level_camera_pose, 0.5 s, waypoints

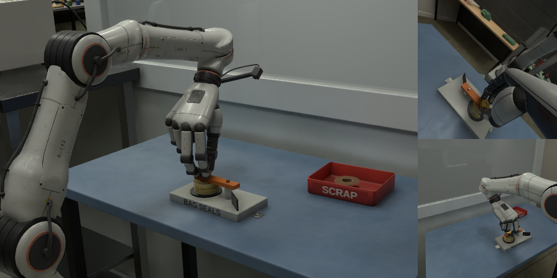R -34 486 1310, 1 100 0, -44 0 -90, 18, tips 23 46 176, 34 86 178, 8 86 177, -15 61 79, -31 59 72. Base. Camera 569, -2 30 95, 100 5 0
R491622578501600500456500410018t500500500i500500500m500500500r500500500l500500500 B500500500

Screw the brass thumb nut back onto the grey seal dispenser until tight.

R491621577501600500473500404026t500496500i500504500m500504500l501500500
